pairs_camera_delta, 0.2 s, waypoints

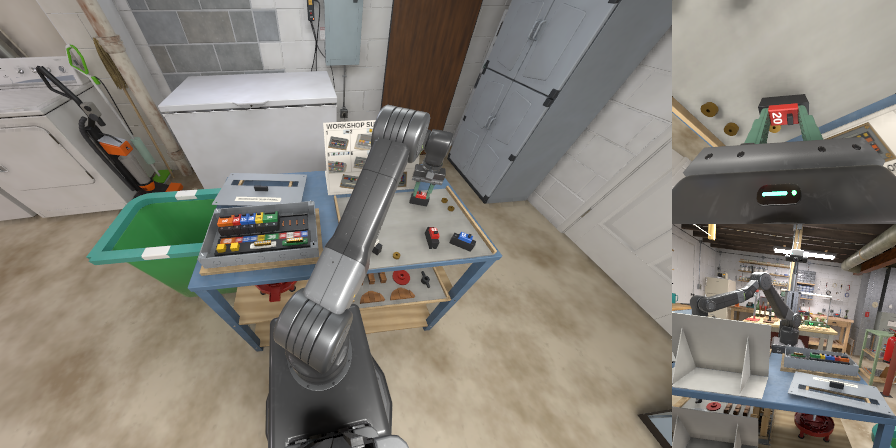R 354 -125 928, 0 68 74, -95 -22 20, 39. Camera 667, 0 -67 -74

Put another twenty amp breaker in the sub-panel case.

position x=+0 y=-19 z=-20 rotation rx=+0.1 ry=+0.0 rz=+0.0 grip=-38
